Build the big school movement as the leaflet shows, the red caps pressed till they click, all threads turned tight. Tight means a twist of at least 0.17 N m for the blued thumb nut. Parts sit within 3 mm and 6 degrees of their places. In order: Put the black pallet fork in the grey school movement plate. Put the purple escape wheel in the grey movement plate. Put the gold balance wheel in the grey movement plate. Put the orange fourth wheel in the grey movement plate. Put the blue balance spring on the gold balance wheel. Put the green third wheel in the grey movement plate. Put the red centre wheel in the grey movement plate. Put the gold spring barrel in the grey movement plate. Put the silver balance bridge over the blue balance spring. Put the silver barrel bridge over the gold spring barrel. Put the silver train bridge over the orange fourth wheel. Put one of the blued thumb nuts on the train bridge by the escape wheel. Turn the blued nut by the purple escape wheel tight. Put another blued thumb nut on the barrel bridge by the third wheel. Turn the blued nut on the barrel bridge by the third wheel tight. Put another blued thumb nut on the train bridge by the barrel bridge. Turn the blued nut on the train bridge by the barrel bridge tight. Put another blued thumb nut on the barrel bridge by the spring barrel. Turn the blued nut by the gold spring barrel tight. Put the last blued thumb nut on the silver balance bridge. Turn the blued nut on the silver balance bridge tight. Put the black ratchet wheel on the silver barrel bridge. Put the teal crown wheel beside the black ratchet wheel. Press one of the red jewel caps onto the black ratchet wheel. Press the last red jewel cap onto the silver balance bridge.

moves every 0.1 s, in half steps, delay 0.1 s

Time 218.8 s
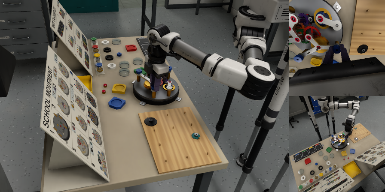C537 R518654468500600499525500403022e592609417

R499500502502556501500
R499500502500520500500
hold
hold
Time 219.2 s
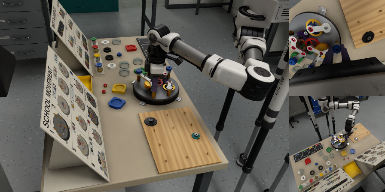C537 R518654468500600500502500400023e592609417

R500500503500502500510
R502500501500502500508
hold
R500500500
R499488502500500500504
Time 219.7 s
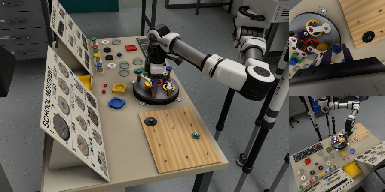C537 R518654468500600500501500400033e592609417

R496468505e496460502
R491458521500492500500e485442506
R483464542500482500500e463450515
R471482571501466498500
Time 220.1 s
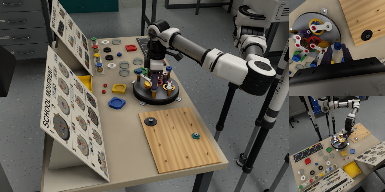C537 R517648471500600500504500400037e588601419

R459492592500452500500
R454500606500440500500
R453502610500430500500
R452506612500422500500
